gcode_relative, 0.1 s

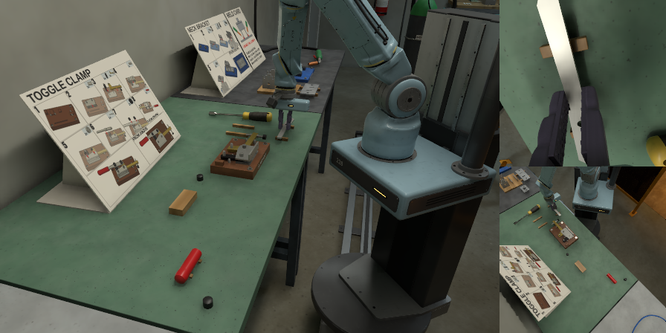R 285 -233 883, 10 13 -99, 77 -64 0, 13. Base. Camera 823 767 1363, -34 -80 -49, -92 39 1

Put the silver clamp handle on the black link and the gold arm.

G91 G1 X6.6 Y4.6 Z17.9 A0.0 B0.0 C0.0 S0.0
